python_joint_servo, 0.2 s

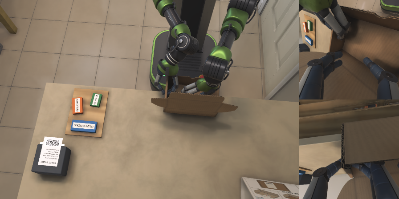R joints -27 1 94 -51 -85 -48, 565 -112 46, 62 2 -79, 1 100 3, 4, tips 0 -11 144, 12 10 144, -12 10 143. L joints -19 24 80 -5 -106 -58, 598 -14 97, 15 -54 -83, -21 80 -56, 51, tips 0 44 148, 12 -24 147, -12 -23 146. Torso joints 728. Base. Camera 1063 -115 1193, -37 -5 -93, -10 99 -2
right.servo_j([-0.471, 0.015, 1.634, -0.888, -1.486, -0.831])
right.gripper.move(0.004)
right.move_thumb(0.000, -0.011, 0.144)
right.move_index(0.012, 0.010, 0.144)
right.move_middle(-0.012, 0.010, 0.143)
left.servo_j([-0.332, 0.413, 1.389, -0.095, -1.855, -1.004])
left.gripper.move(0.051)
left.move_thumb(0.000, 0.044, 0.148)
left.move_index(0.012, -0.024, 0.147)
left.move_middle(-0.012, -0.023, 0.146)
torso.move(0.728)
base.move(0.000, 0.000, 0.000)

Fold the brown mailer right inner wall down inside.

right.servo_j([-0.470, 0.015, 1.629, -0.886, -1.482, -0.827])
right.gripper.move(0.000)
right.move_thumb(0.000, 0.002, 0.138)
right.move_index(0.012, -0.002, 0.138)
right.move_middle(-0.012, -0.009, 0.133)
left.servo_j([-0.352, 0.419, 1.424, 0.049, -1.804, -0.992])
left.gripper.move(0.032)
left.move_thumb(0.000, 0.026, 0.146)
